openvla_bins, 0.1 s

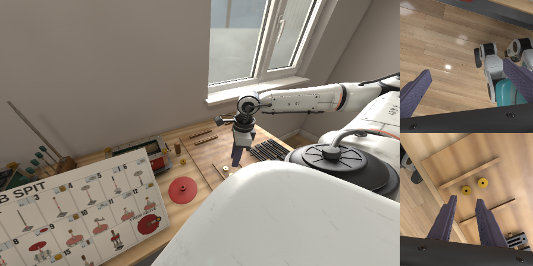R 145 113 558, 0 79 61, 12 -61 79, 34. L -312 276 -36, 0 79 61, 61 -48 62, 128. Base. Head -52 38. Camera 561, 0 -79 -61

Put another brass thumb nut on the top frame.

129 140 138 128 125 126 68 128 128 128 128 128 128 255 128 128 128 128 128
